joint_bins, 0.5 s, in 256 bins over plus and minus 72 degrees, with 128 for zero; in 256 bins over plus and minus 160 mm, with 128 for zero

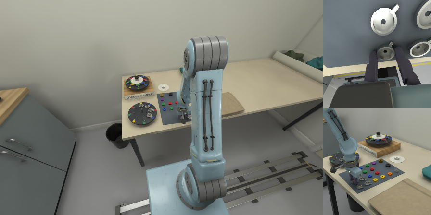R joints 3 29 -8 129 4 25 -25, 441 -62 20, 0 0 -100, -2 -100 0, 30. Torso joints 452. Camera 17 167 638, 65 -15 -74, -23 -97 0

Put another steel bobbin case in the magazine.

128 124 128 127 123 134 124 0 128
